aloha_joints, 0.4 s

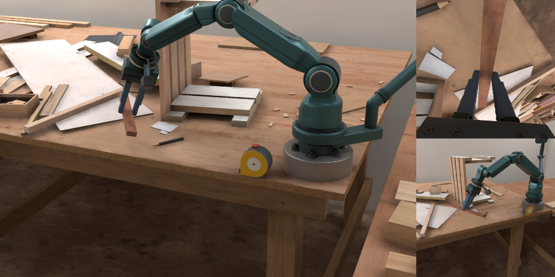R joints -53 51 67 -19 40 78, 352 327 66, 41 20 -89, 15 95 28, 22. Camera -987 625 548, 86 -33 -38, -36 -93 -2
[-0.931, 0.887, 1.167, -0.340, 0.689, 1.364, 0.28]

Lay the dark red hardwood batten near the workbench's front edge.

[-0.893, 0.681, 1.498, -0.178, 0.494, 0.893, 0.00]
